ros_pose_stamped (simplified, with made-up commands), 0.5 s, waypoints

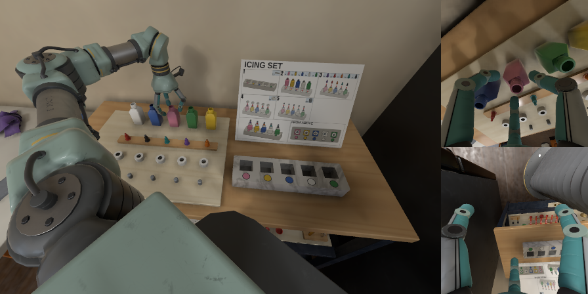R 335 -253 1122, 0 0 -100, 0 100 0, 142, tips 0 -82 147, 71 41 147, -71 41 147. L 404 597 958, 0 0 -100, 58 -82 0, 57, tips 0 36 147, 32 -18 147, -32 -18 147. Base. Head 41 49. Camera 83 53 1403, 50 43 -75, 65 -76 0
right_pose: {position: {x: 0.3348, y: -0.2530, z: 1.1223}, orientation: {x: 0.000, y: -1.000, z: 0.002, w: 0.001}}
right_gripper: {position: 0.1421}
right_thumb: {thumb_x: 0.0000, thumb_y: -0.0818, thumb_z: 0.1467}
right_index: {index_x: 0.0707, index_y: 0.0408, index_z: 0.1467}
right_middle: {middle_x: -0.0707, middle_y: 0.0408, middle_z: 0.1467}
left_pose: {position: {x: 0.4042, y: 0.5971, z: 0.9584}, orientation: {x: -0.953, y: -0.303, z: 0.002, w: 0.001}}
left_gripper: {position: 0.0572}
left_thumb: {thumb_x: 0.0000, thumb_y: 0.0363, thumb_z: 0.1470}
left_index: {index_x: 0.0318, index_y: -0.0184, index_z: 0.1470}
left_middle: {middle_x: -0.0318, middle_y: -0.0184, middle_z: 0.1470}
base: {forward: 0.0000, left: 0.0000, turn_left: 0.000}
head: {pan: 0.712, tilt: 0.849}

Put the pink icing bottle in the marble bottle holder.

right_pose: {position: {x: 0.3349, y: -0.2537, z: 1.1221}, orientation: {x: 0.004, y: -1.000, z: 0.001, w: 0.001}}
left_pose: {position: {x: 0.4041, y: 0.5973, z: 0.9305}, orientation: {x: -0.954, y: -0.300, z: 0.003, w: 0.000}}
left_gripper: {position: 0.0317}
left_thumb: {thumb_x: 0.0000, thumb_y: 0.0293, thumb_z: 0.1471}
left_index: {index_x: 0.0230, index_y: -0.0131, index_z: 0.1461}
left_middle: {middle_x: -0.0229, middle_y: -0.0131, middle_z: 0.1461}
base: {forward: 0.0001, left: -0.0003, turn_left: 0.000}
head: {pan: 0.710, tilt: 0.849}
